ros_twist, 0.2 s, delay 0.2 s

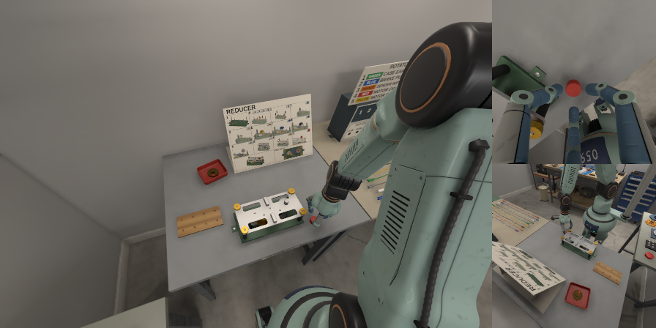R 313 -122 47, 0 1 -100, -92 -38 0, 41, tips 0 -28 147, 25 14 147, -24 14 146. Base. Camera 46 197 715, 65 -11 -76, -17 -99 0

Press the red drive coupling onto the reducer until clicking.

twist: {linear: {x: 0.000, y: 0.001, z: -0.011}, angular: {x: 0.00, y: 0.00, z: 0.00}}
gripper: {position: 0.041}
thumb: {thumb_x: 0.000, thumb_y: 0.000, thumb_z: 0.000}
index: {index_x: 0.000, index_y: 0.000, index_z: 0.000}
middle: {middle_x: 0.000, middle_y: 0.000, middle_z: 0.000}
cmd_vel: {linear: {x: 0.000, y: 0.000}, angular: {z: 0.00}}
